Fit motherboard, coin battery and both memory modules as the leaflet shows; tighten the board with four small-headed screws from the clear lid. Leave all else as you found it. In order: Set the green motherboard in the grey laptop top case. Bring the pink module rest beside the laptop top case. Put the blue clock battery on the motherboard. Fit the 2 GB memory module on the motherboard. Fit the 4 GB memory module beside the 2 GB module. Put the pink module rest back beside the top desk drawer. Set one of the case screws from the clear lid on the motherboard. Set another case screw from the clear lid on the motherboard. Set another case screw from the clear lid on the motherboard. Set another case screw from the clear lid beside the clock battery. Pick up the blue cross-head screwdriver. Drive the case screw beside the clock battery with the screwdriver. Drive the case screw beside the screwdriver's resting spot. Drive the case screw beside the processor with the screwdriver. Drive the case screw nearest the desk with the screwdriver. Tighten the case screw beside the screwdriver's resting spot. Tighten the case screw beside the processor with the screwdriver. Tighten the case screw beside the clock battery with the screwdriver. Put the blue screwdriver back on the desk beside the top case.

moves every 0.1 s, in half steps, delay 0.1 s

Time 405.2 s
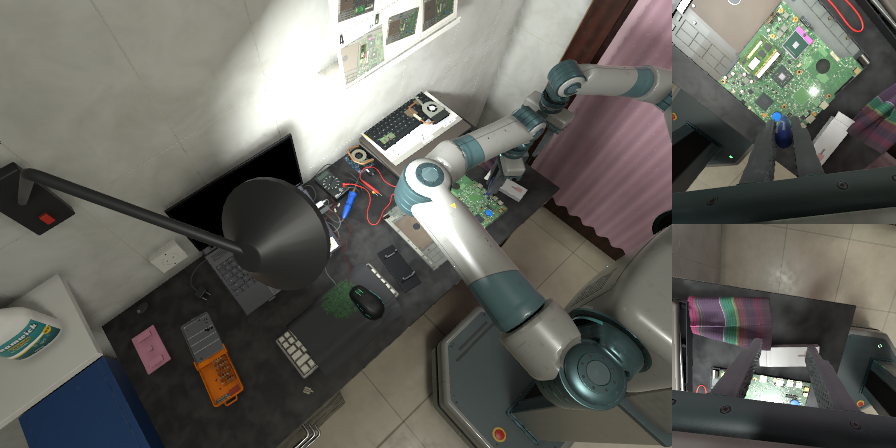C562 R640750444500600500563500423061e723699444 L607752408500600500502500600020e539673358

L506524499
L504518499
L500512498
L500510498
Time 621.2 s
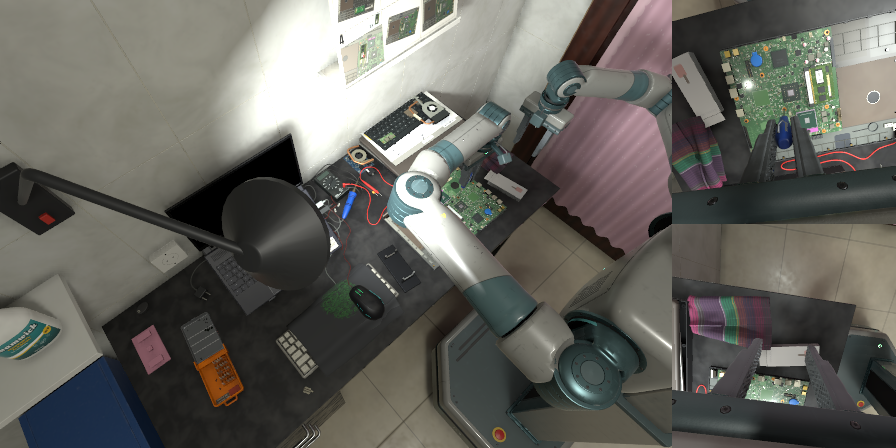C562 R639750443500600500563500422060e721704444 L591758419500600499412499452019e535681356

L497502496502638498500
L498502498500608498500
L500502498500564500500
Le505500503
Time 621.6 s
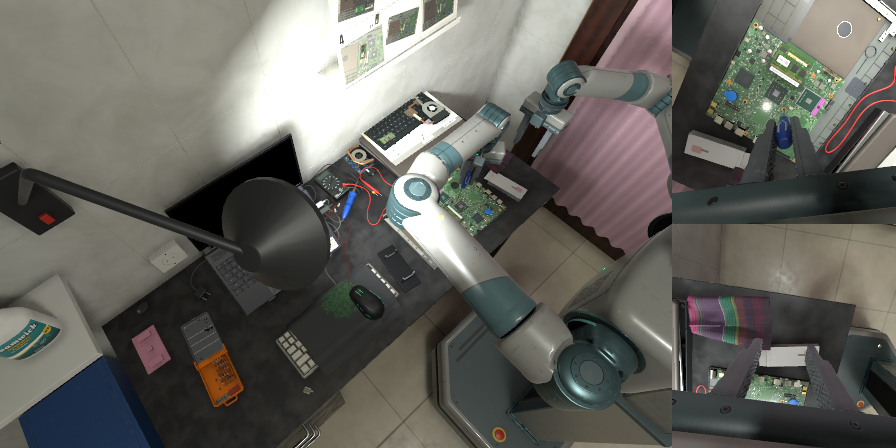C562 R639750443500600500563500422060e721705444 L591758419499600499403500525019e534682356

hold
hold
hold
L500496498
L500492498502500498500
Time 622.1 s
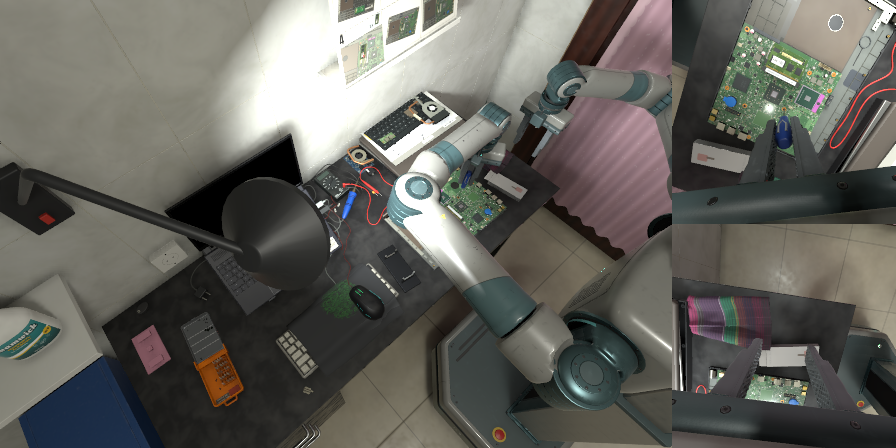C562 R640750443500600500563500422060e721705444 L591758419499600499405499530019e535682356

L499488496502498498500
L499484494500492500500
L498484490500474500500
L500482486500454500500
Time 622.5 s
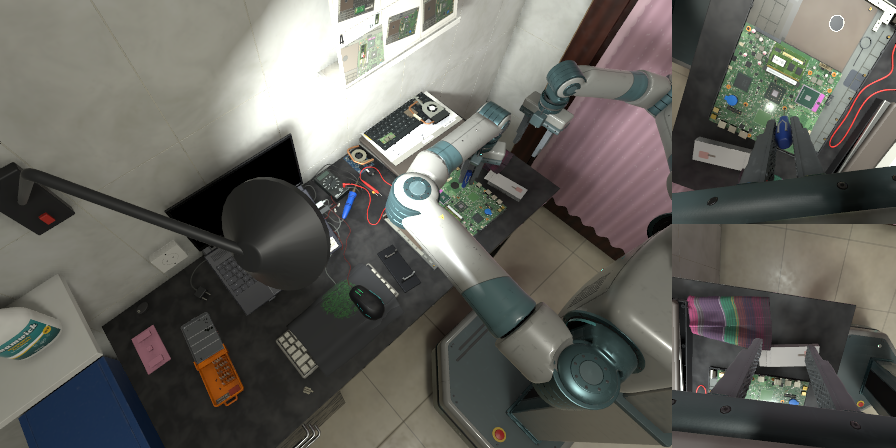C562 R639750443500600500563500422060e721705444 L591757419500600500404500529019e534681355

L498484478500432500500
L498486474500418500500e491488493
L499488472500410500500e488484490
L499488472500408500500e488484490
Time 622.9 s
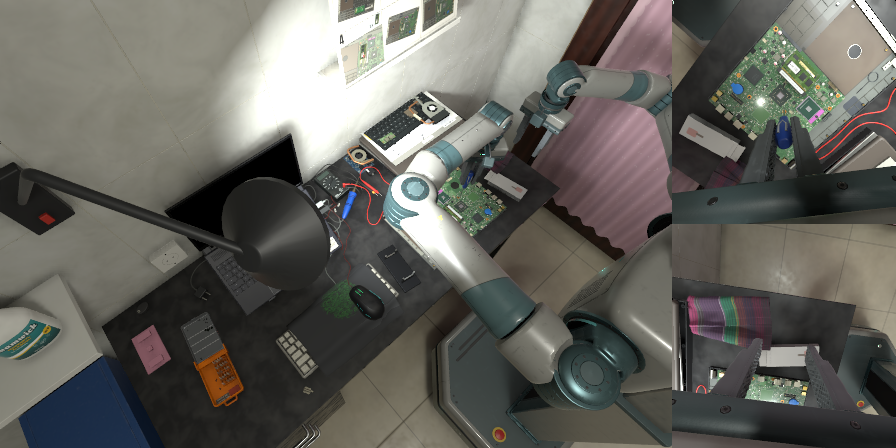C562 R639750443500600500563500422060e721705444 L591754416500600500400500492019e532679354

L499490472498408500500e490488491
L499488472498408500500
L499488472500406500500
L499488472500406500500
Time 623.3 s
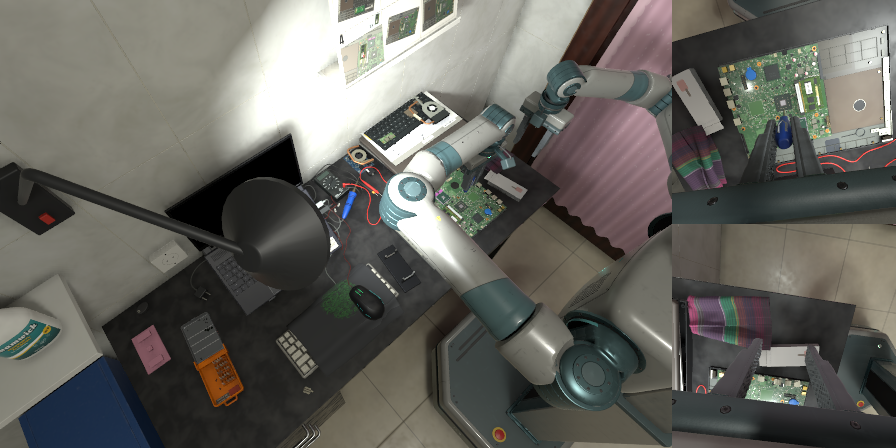C562 R640750443500600500563500422060e721704444 L590752411500600499421500439019e530676352

L499488472500406500500e490482490
L499488472498408500500
L499488472498408500500
L499490472500408500500
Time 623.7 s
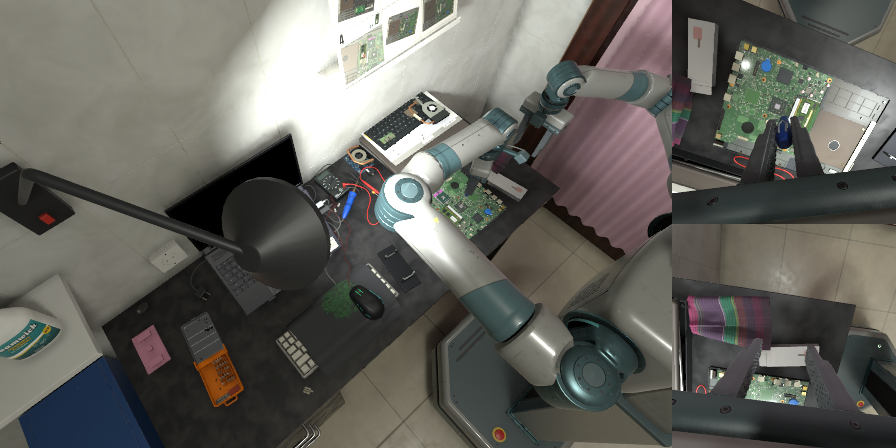C562 R639750443500600500563500422060e721705444 L590750407500600500468500405019e528673350

L499490472500406500500
L497488472500406500500e490480488
L497488472498406500500
L499492472500408500500
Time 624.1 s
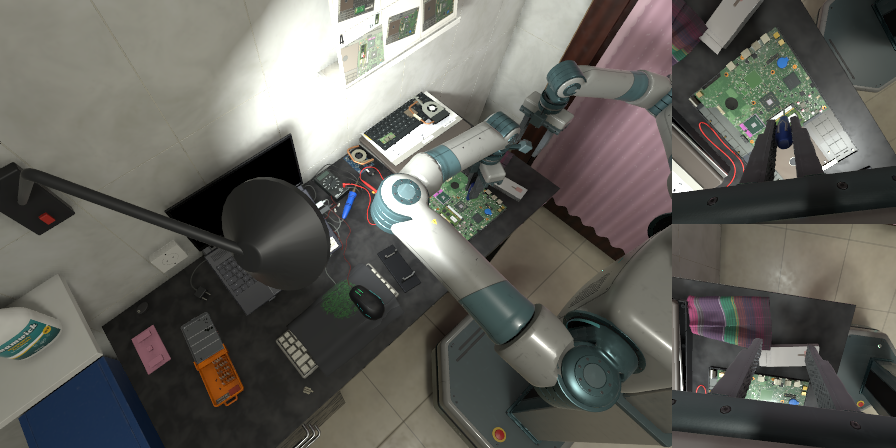C562 R639750443500600500563500422060e721705444 L590749402501600500526500403019e526670347

L499496472500408500500
L499498472500406500500
L497500472498406500500e494484491
L499500472498406500500
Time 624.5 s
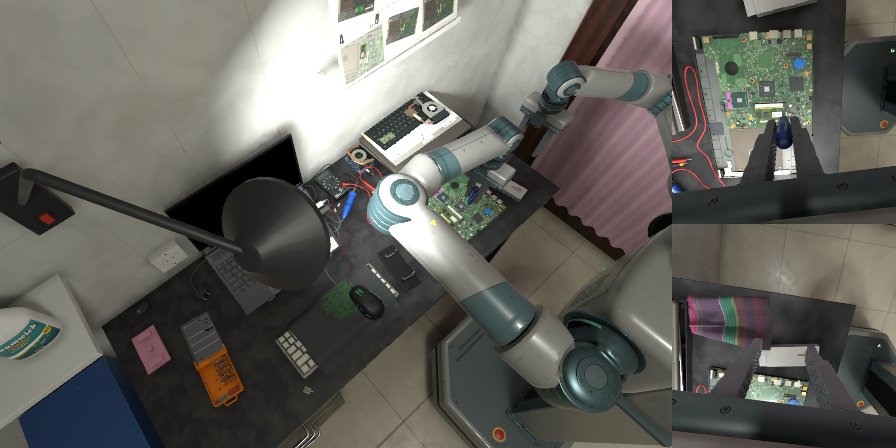C562 R640750443500600500563500422060e721704444 L590748398501600500575500433019e524667345

L499500472500408500500
L499500472500408500500
L499502472500408500500
L499502472500406500500e496482490
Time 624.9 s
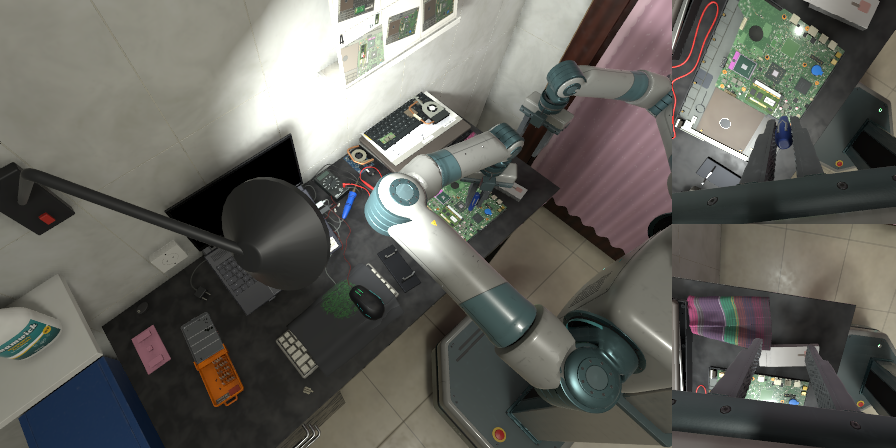C562 R640750443500600500563500422060e721704444 L590749393500600500599500485019e523664343

L499502472500406500500
L499500472500406500500
L499502472500406500500
L497502472500408500500
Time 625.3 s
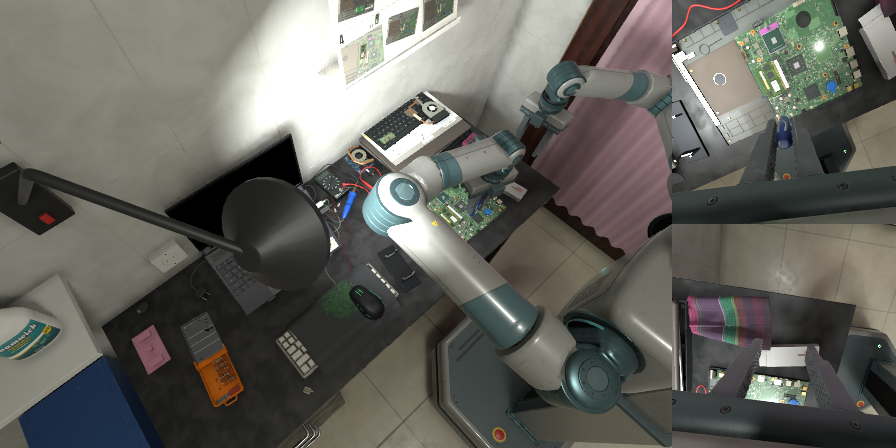C562 R640750443500600500563500422060e721705444 L590749388500600500590500543019e522660341

L499500472500408500500e499480492
L499500472500408500500e501476492
L499500472500410500500
L498502474500416500500
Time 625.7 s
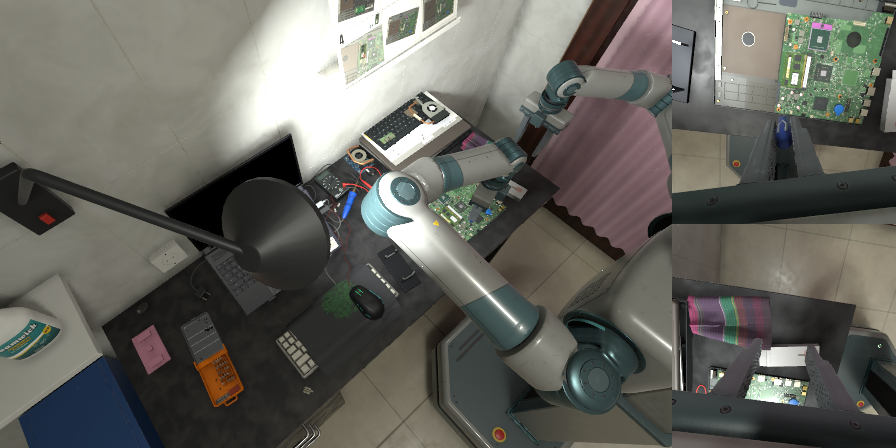C562 R639750443500600500563500422060e721704444 L589750384500600500552500585019e521656340

L499500480500432500500
L500500486500452500500
L500498490500474500500
L499498494
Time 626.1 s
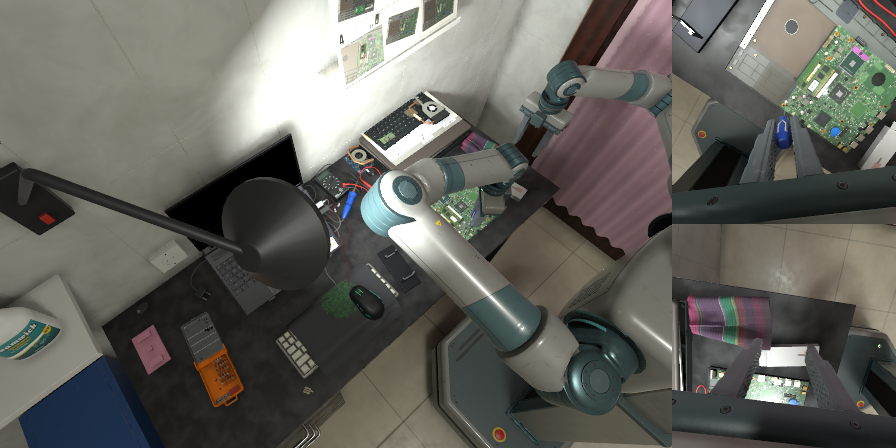C562 R639750443500600500563500422060e721704444 L589750380500600500510500599019e521654338

hold
hold
L498506498
L497514496
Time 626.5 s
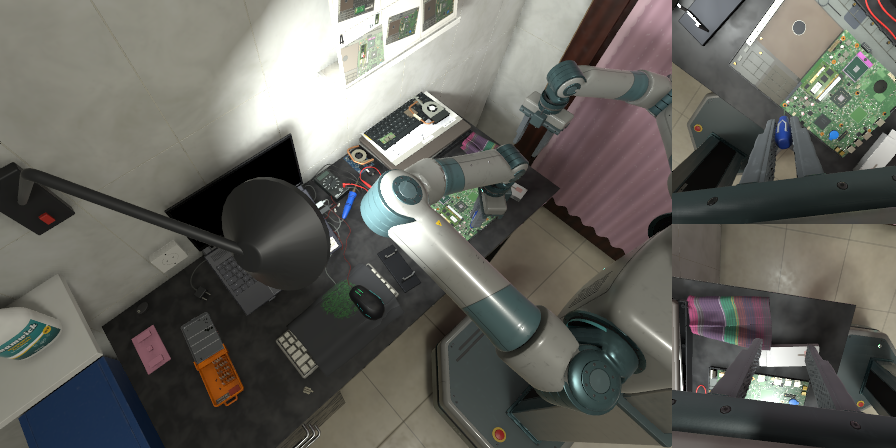C562 R640750443500600500563500422060e721704444 L589750380500600500506500600019e521654338

L495524497
L493530495
L493528495
L495522497502498500500
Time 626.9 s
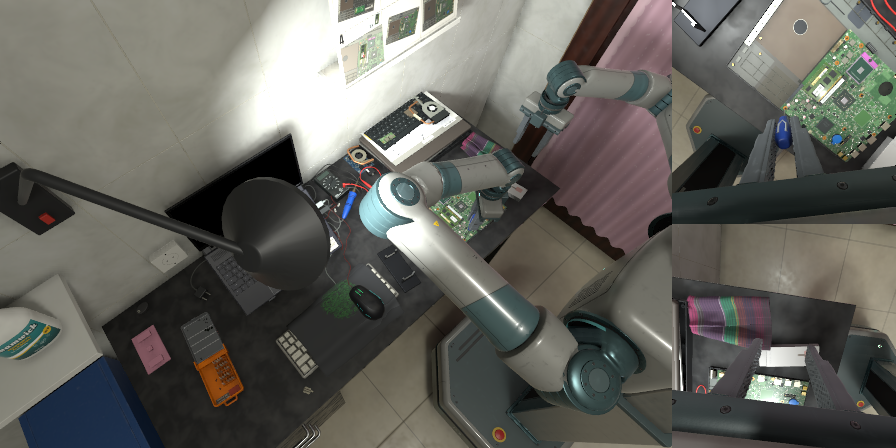C562 R640750443500600500563500422060e721704444 L588755380500600500506500600019e521657339

L500514498
L500512498
L500508498
L499506496
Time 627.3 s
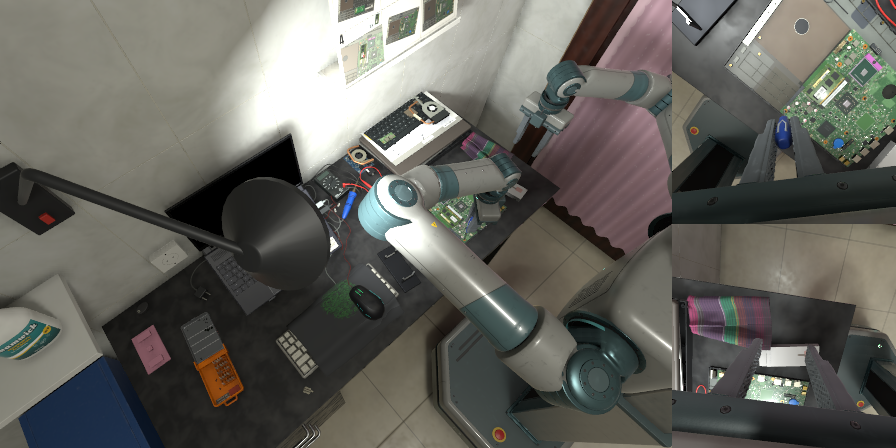C562 R640750443500600500563500422060e721704444 L588758380500600501505499600019e520659339

hold
hold
hold
L500492498
L500486498
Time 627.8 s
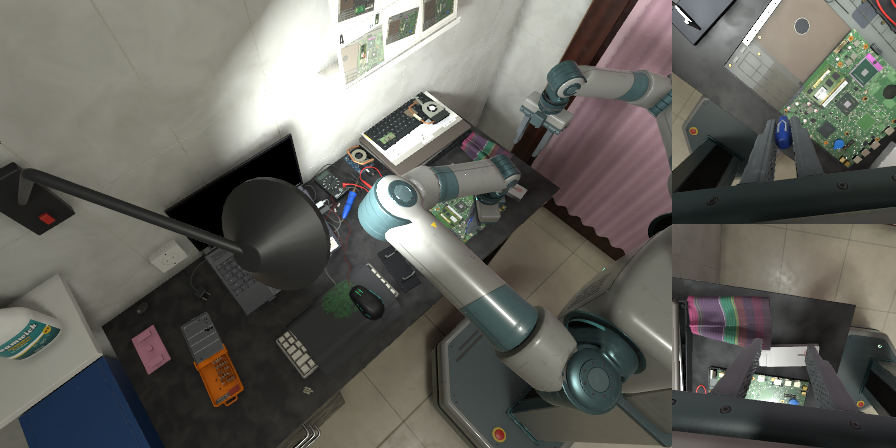C562 R640750443500600500563500422060e721704444 L588758380500600501505499600019e520659339

L500484498
hold
L504496499
L508498501
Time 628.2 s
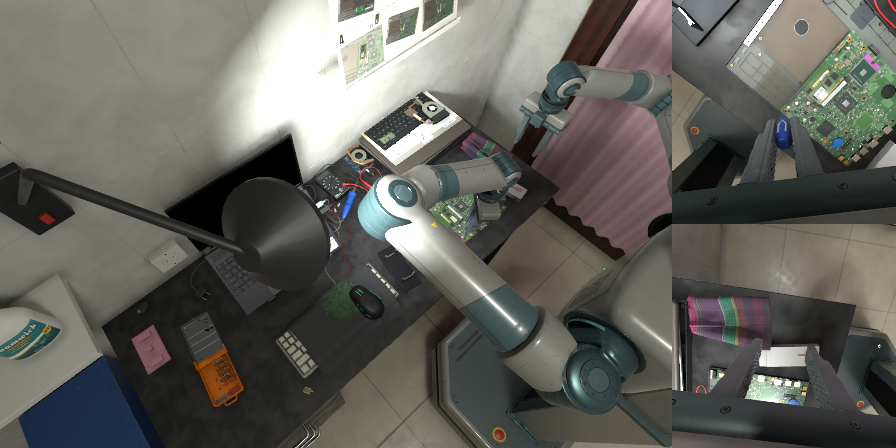C562 R640750443500600500563500422060e721704444 L588757380500600501505499600019e520658339

L508500501
L504502499
hold
hold
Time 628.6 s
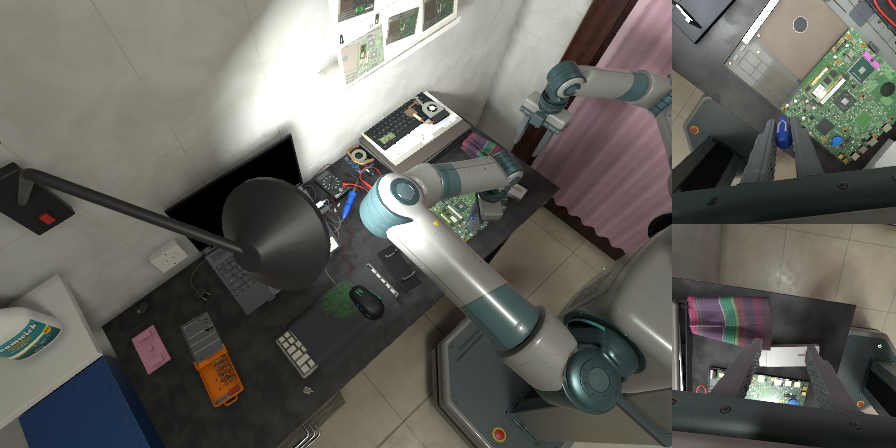C562 R640750443500600500563500422060e721704444 L589757380500600501505499600019e521659340

hold
L500500498
L502502498
hold
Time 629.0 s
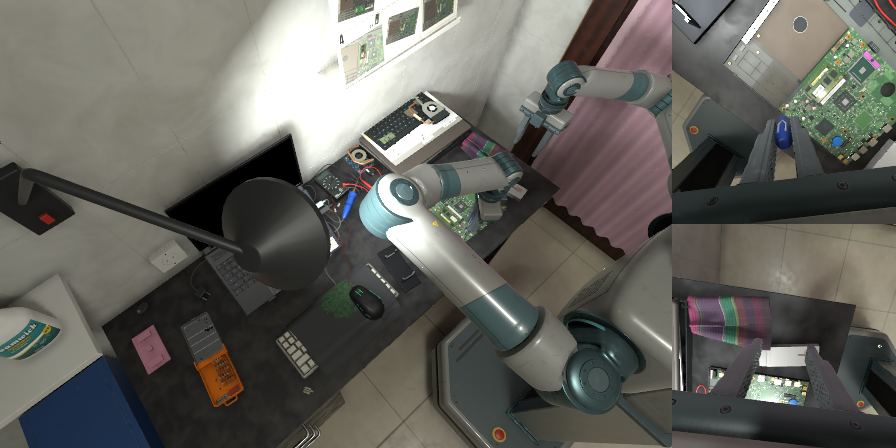C562 R639750443500600500563500422060e721704444 L589757380500600501505499600019e521659340

L500502498
hold
hold
hold
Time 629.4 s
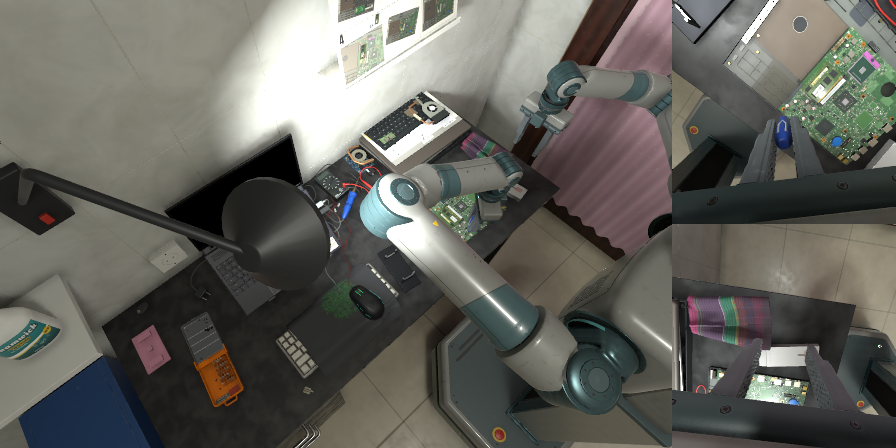C562 R640750443500600500563500422060e721704444 L589757380500600501505500600019e521659340

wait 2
L500502498500502500500
L500504498500516500500
L500504498500530500500
L500504498500540500500e500506502
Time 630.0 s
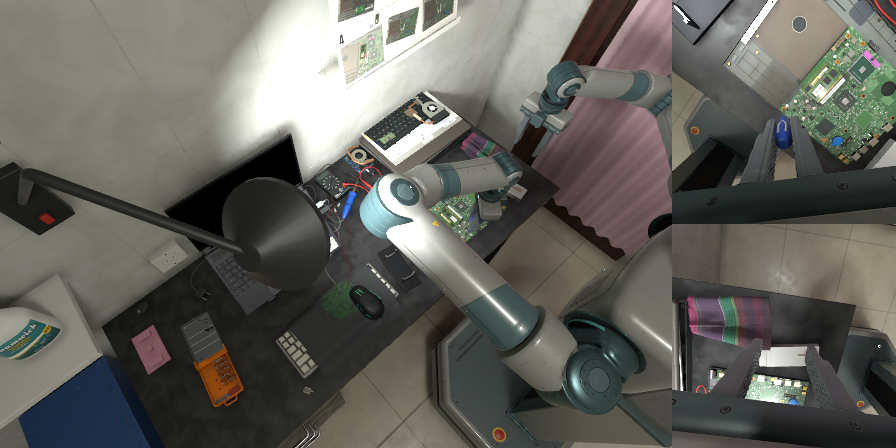C562 R640750443500600500563500422060e721704444 L589757380500600500508500600019e521659340

L500504498500542500500
L500504498500544500500
L500504498500544500500
L500504498500544500500
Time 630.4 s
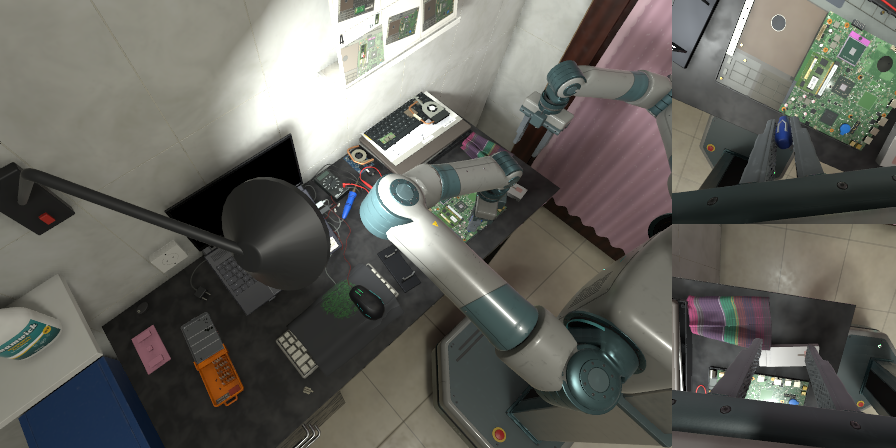C562 R640750443500600500563500422060e721705444 L589757381500600500532500595019e521660340

L500504498500544500500
L499504496500544500500
L499504496500544500500
L499504496500544500500e498506500
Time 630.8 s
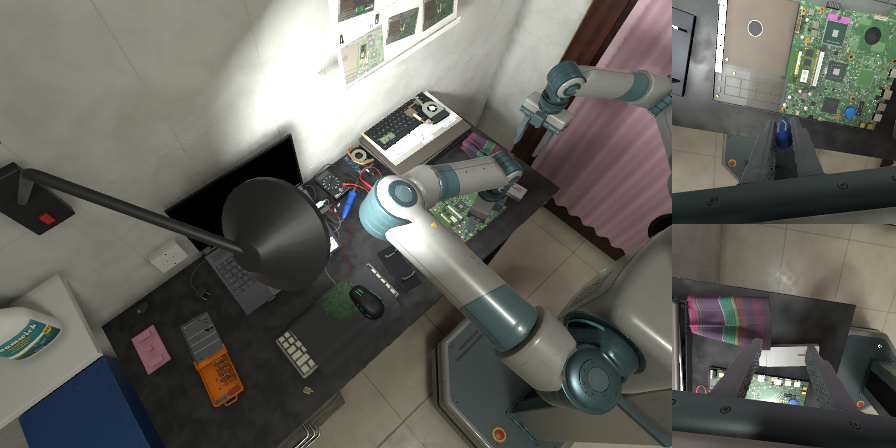C562 R640750443500600500563500422060e721705444 L589757381500600500557500582019e520661340

L500504498500544500500
L500504498500544500500
L500504498500544500500
L499504496500544500500
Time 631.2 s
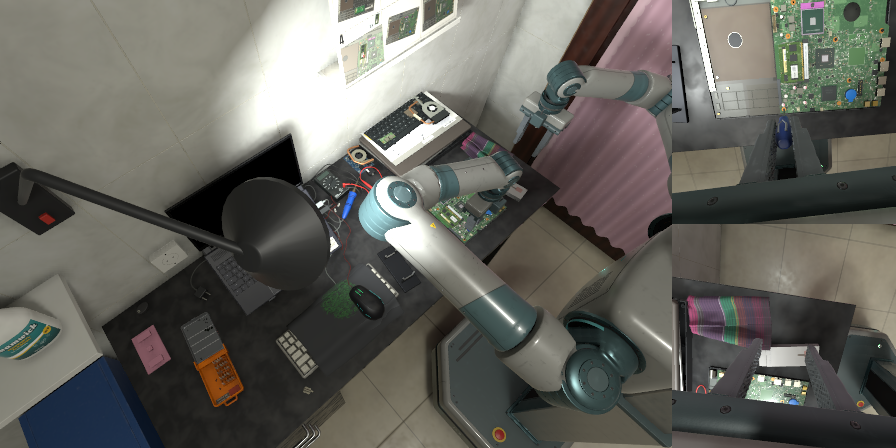C562 R640750443500600500563500422060e721705444 L589757381500600500577500564019e520661340

L499504496500544500500
L501504496500544500500
L502506498500548500500
L502506498500562500500e498510502
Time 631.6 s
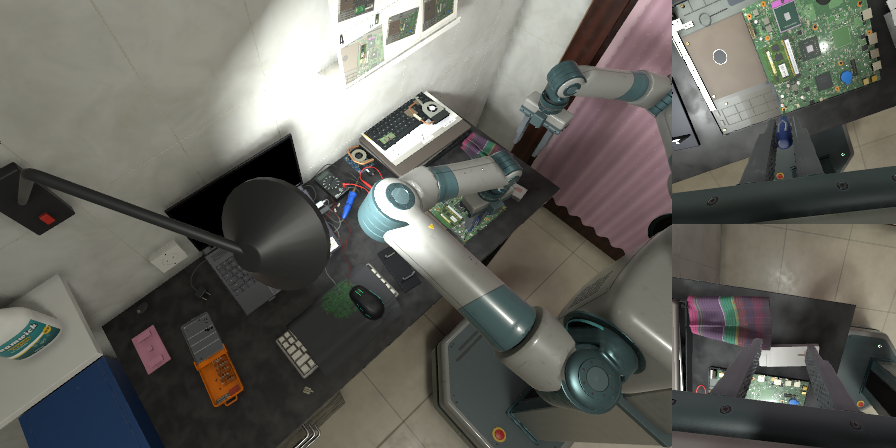C562 R640750443500600500563500422060e721705444 L589757381500600500591500541019e520663340

L502506498500578498500
L502506498500590498500
L501506496500594498500
L501504496500594500500e498512502
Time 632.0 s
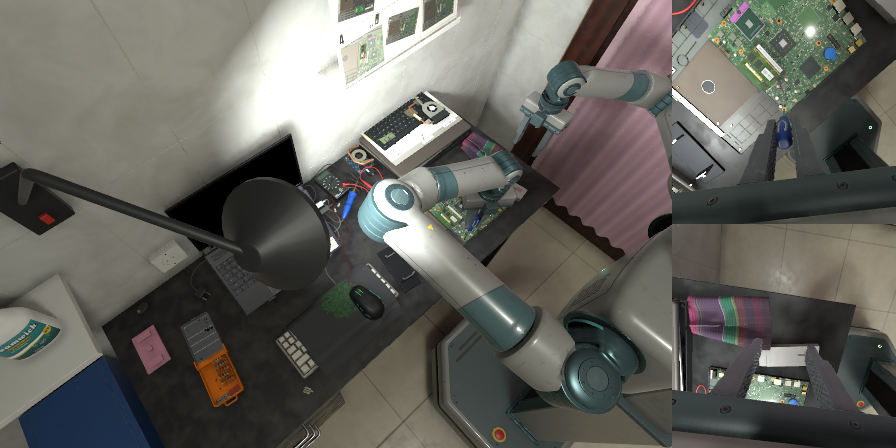C562 R640750443500600500563500422060e721705444 L589757381500600500600500498019e519664340

L501504496500596500500
L501504496500596500500
L501504496500596500500
L501504496500594500500e498512502
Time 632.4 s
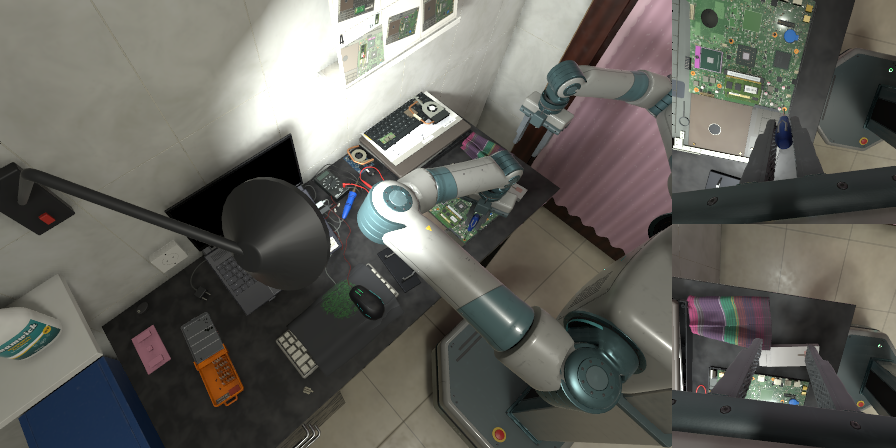C562 R640750443500600500563500422060e721704444 L590757381500600500582500443019e519665340

L501506496500594500500
L501506496500596500500
L501506496500596500500
L501506496500596498500e498510500
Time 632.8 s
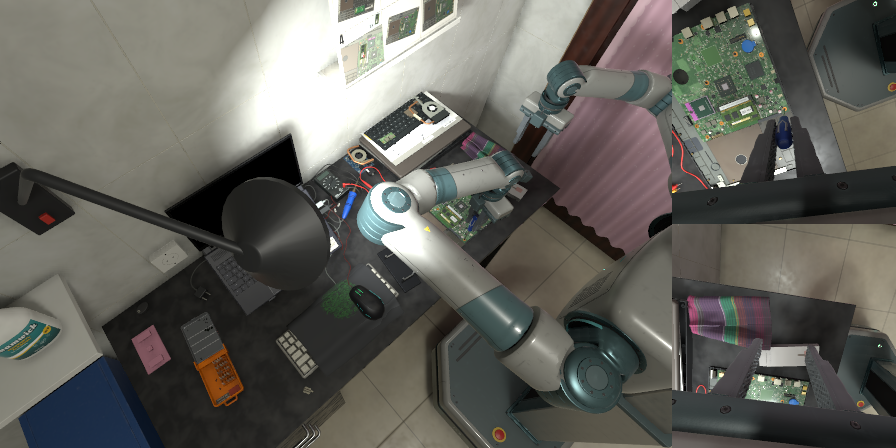C562 R640750443500600500563500422060e721704444 L590757381500600500536500407019e519667340

L499506496500594498500
L499506494500594498500
L501506494500596500500
L501506494500596500500
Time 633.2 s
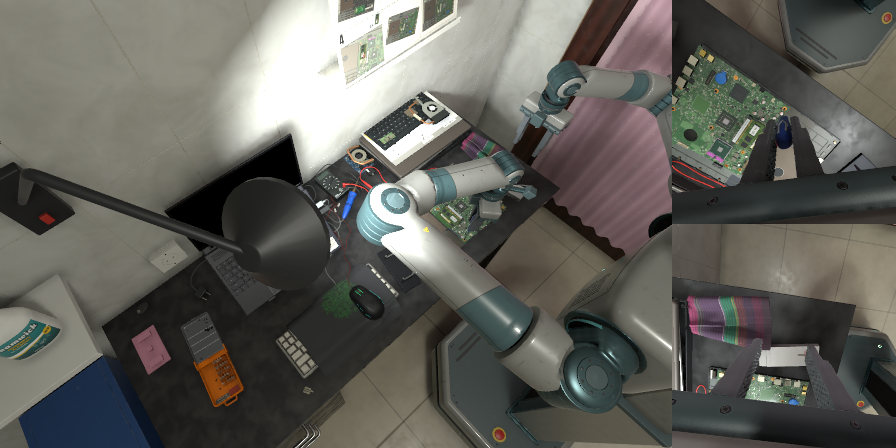C562 R640750443500600500563500422060e721704444 L590757380500600500479500402019e518668340

L499506496500596500500
L499506496500594498500e500508500
L499506496500594498500
L499506494500596500500
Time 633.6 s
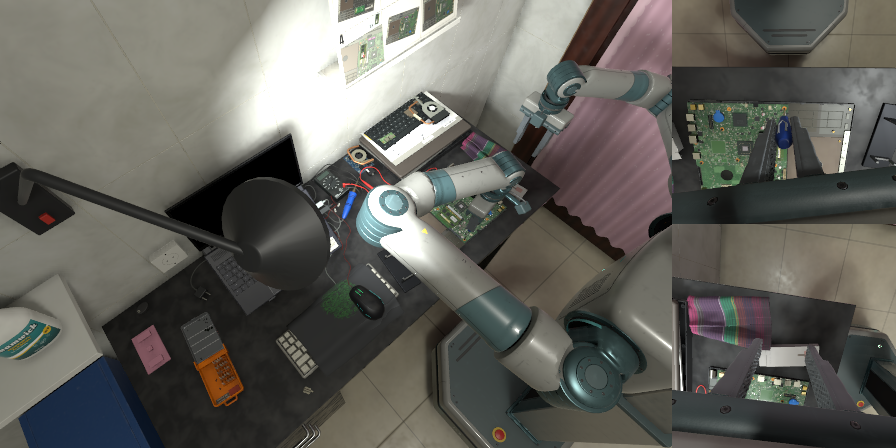C562 R640750443500600500563500422060e721704444 L590757380499600500428499431019e518669340

L499506496500596500500
L499506496500596500500
L497506496500594498500
L497506496500594498500e495508497
